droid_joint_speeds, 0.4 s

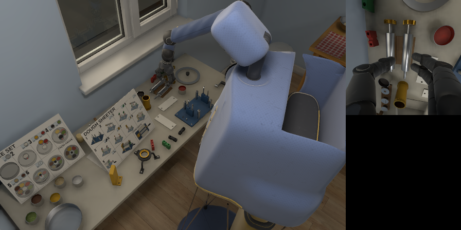R joints 49 75 -78 91 -55 -14 -63, 626 -683 108, 13 -4 -99, -95 27 -14, 40, tips 0 -32 177, 15 30 178, -15 30 178. Torso joints 918. Base. Camera 46 692 1523, 23 -60 -77, -94 -35 0

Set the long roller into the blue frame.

[-0.06, -0.04, -0.02, -0.06, 0.08, 0.00, -0.04, 0.73, 0.000, 0.000, 0.000, 0.000, 0.000, 0.000, 0.000, 0.000, 0.000, 0.000, 0.000, 0.000, 0.000]
